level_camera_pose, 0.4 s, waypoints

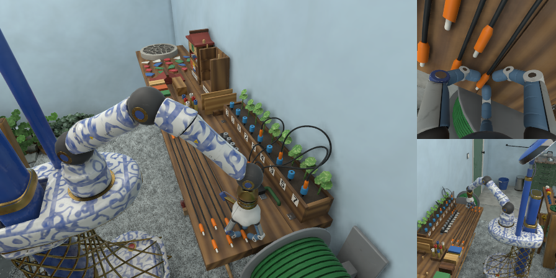R 93 747 462, -1 100 -6, 95 3 32, 24, tips 0 -20 132, 17 10 132, -17 10 133. Base. Camera 750, -2 61 79, 100 3 0
R523687365499600494595503532024t500500500i500500500m500500500 B500500500

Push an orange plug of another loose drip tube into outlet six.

R523687365499600494595503532015t500506500i496498500m504497500
